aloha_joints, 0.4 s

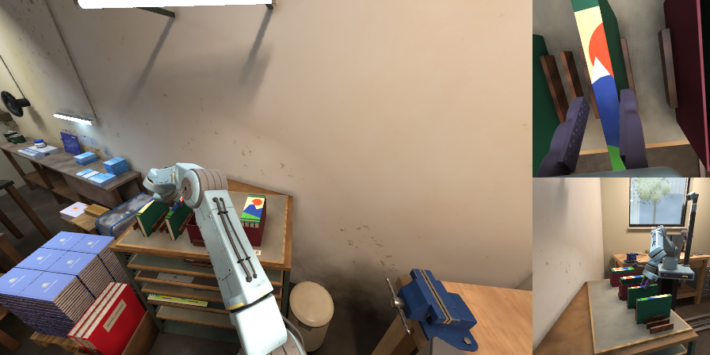R joints 27 57 28 63 -69 64 -123, 737 -235 151, 22 -36 -91, -87 -49 -1, 31. Torso joints 575. Camera -7 112 735, 51 -68 -52, -80 -60 0
[0.473, 0.994, 0.480, 1.107, -1.206, 1.121, -2.154, 0.43, 0.575]

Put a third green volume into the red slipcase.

[0.471, 1.001, 0.477, 1.110, -1.209, 1.109, -2.142, 0.43, 0.575]
